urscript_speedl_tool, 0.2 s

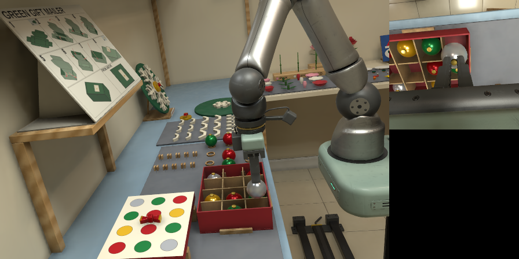R 88 408 720, 0 100 0, -10 0 -100, 9. Base. Camera 551, -5 35 94, 99 14 0

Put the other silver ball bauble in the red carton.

speedl(in_tool([-0.001, 0.008, 0.002, 0.00, 0.00, 0.00]), a=5)
rq_move(240)
set_base([0.000, 0.000, 0.00])
